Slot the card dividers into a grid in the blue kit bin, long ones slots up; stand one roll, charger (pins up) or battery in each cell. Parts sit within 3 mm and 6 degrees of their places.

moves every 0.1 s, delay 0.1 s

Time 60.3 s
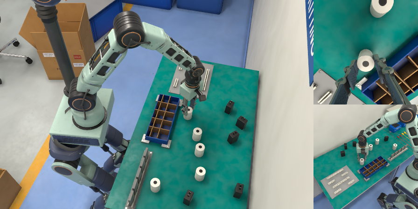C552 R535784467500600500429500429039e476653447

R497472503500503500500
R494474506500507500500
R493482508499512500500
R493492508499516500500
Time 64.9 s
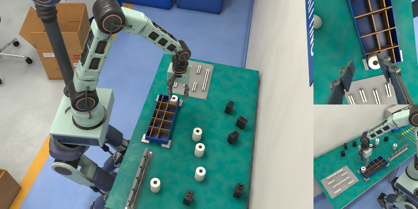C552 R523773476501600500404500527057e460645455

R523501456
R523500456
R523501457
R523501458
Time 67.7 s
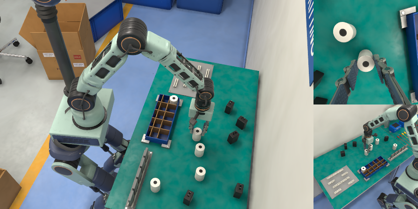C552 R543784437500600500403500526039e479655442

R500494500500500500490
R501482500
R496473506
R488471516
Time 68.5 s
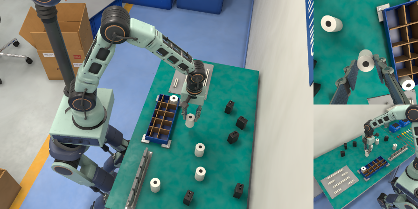C552 R533771450501600500403501526039e466647446

R467499541
R468500540
R473500534
R480500524
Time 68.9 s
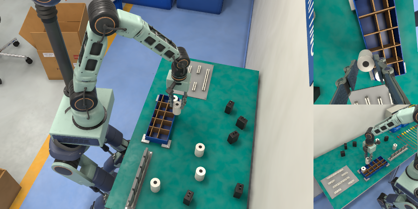C552 R519771467501600499403501526039e456643451

R488500514
R496500506
hold
R500500500
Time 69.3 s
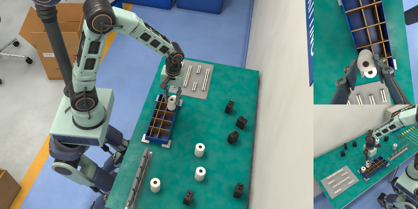C552 R515771472500600500403500526039e453642452

hold
hold
R500507500
R500515499
R500521499
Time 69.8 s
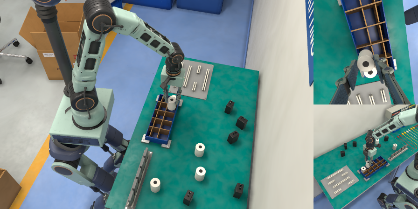C552 R515772472500600500403500526039e454643452

R500523499501501500500
R500520500
R500515500
R500507500
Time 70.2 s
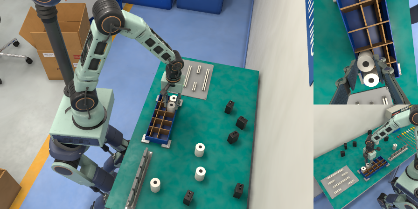C552 R515781472500600501404500527039e460645454

R500502500
hold
hold
R500500500500500500517
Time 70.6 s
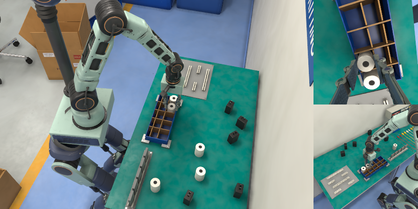C552 R515783472500600501404500527039e462646454

hold
hold
hold
hold
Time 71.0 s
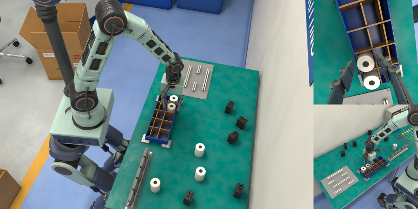C552 R515783472500600501404500527056e461646454

hold
R500492500
R500476500
R505471491
R514480473
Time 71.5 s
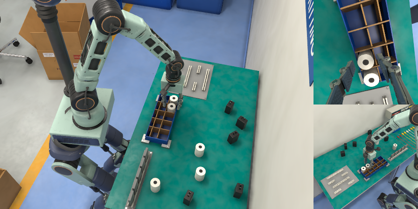C552 R515778472500600501404500527056e458644453

R523491459
R525497453
R525500451499500500500
R526501451e518507484
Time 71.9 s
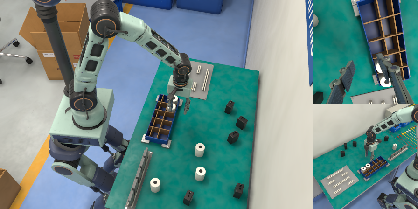C552 R523773457500600501404500527056e459644448

R526501450
R526501450
R526501452
R525501453
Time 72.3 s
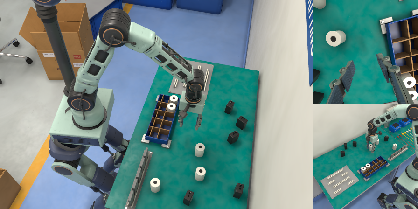C552 R534773436500600501404500527056e467648441

R521501459
R516500470
R509500483
R504500493
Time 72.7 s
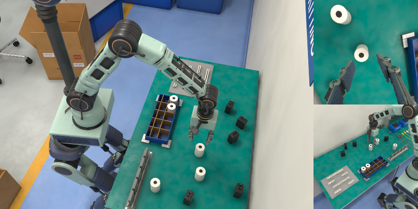C552 R543773419500600501404499527056e474653435

hold
hold
hold
R500505500
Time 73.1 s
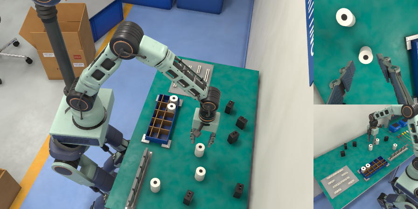C552 R544773417500600500404500527056e475653434

R500512500
R500519500
R500523501
R499520501
